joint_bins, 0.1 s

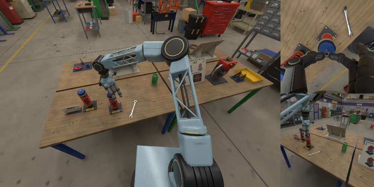R joints -4 57 64 91 -54 68 -154, 596 494 260, 0 0 -100, -59 -81 0, 9, tips 0 -19 158, 30 95 176, 0 14 160, -30 95 177. Torso joints 567. Camera 17 208 935, 65 3 -76, 5 -100 0

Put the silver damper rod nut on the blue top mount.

128 128 128 129 128 127 128 0 128 128 128 128 128 128 128 128 128 128 128 128 128
